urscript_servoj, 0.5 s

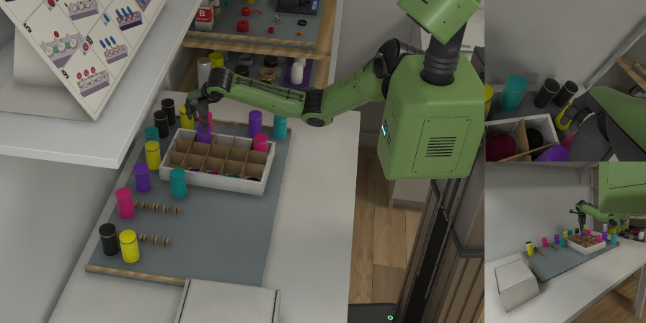R joints 25 31 84 -87 52, 562 -460 138, 2 1 -100, 50 -87 0, 59, tips 15 9 124, 24 84 126, 6 83 125, -10 40 65. Torso joints 748. Base. Camera 496 1047 1293, -3 -75 -66, -100 4 0
servoj([0.4387, 0.5451, 1.4593, -1.5151, 0.9141])
rq_move(98)
set_thumb([0.015, 0.009, 0.124])
set_index([0.024, 0.084, 0.126])
set_middle([0.006, 0.083, 0.125])
set_ring([-0.010, 0.040, 0.065])
set_torso([0.748])
set_base([0.000, 0.000, 0.0000])

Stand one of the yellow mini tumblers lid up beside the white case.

servoj([0.7419, 0.3963, 0.9942, -1.1971, 0.6126])
rq_move(96)
set_base([0.000, 0.000, -0.0001])
